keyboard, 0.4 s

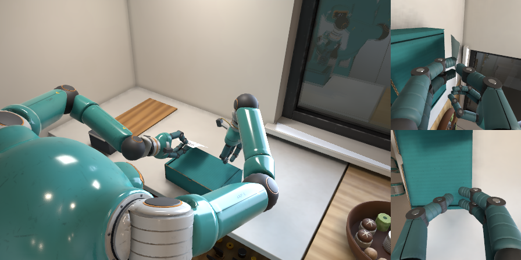R 118 719 881, -17 98 12, 62 1 78, 7, tips 0 -13 145, 12 12 147, -12 11 146. L -37 691 926, 62 42 66, 27 -91 32, 0, tips 0 7 145, 12 -6 147, -12 -5 147. Base. Camera 847, 0 56 83, 100 -1 0

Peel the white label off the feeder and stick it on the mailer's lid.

R> x1 L> d51 r2 s29 k1 e1 j1
